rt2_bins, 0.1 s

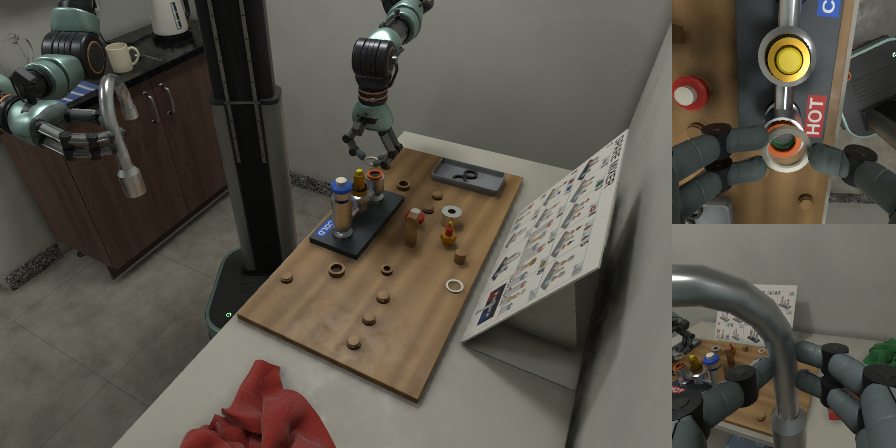R 604 -30 369, 14 97 -17, 99 -15 0, 13, tips 0 -15 144, 12 15 145, -12 14 145. L 318 372 144, 0 0 -100, -47 -88 0, 25, tips 0 24 129, 12 -18 131, -12 -19 131. Base. Camera 1230 348 717, -77 -5 -64, -4 100 -3

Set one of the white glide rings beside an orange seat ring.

0 128 128 128 128 128 128 255 128 128 128 128 128 128 128 128 128 124 130 122 128 128 128 233 128 128 128 128 128 128 128 128 128 128 128 128
